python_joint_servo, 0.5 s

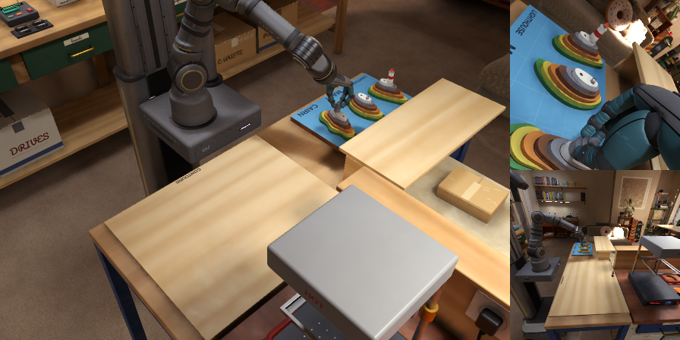R joints -70 12 -48 110 51 43 -74, 419 257 101, 0 0 -100, 42 91 1, 9, tips 13 28 104, 18 49 105, 3 51 106. Torso joints 481. Base. Camera 1122 -652 916, -55 47 -69, 66 75 -2
arm.servo_j([-1.214, 0.207, -0.843, 1.921, 0.893, 0.754, -1.292])
arm.gripper.move(0.009)
arm.move_thumb(0.013, 0.028, 0.104)
arm.move_index(0.018, 0.049, 0.105)
arm.move_middle(0.003, 0.051, 0.106)
torso.move(0.481)
base.move(0.000, 0.000, 0.000)

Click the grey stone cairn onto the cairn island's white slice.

arm.servo_j([-1.196, 0.227, -0.825, 1.943, 0.937, 0.736, -1.338])
arm.gripper.move(0.000)
arm.move_thumb(0.013, 0.035, 0.102)
arm.move_index(0.018, 0.045, 0.104)
arm.move_middle(0.004, 0.045, 0.103)
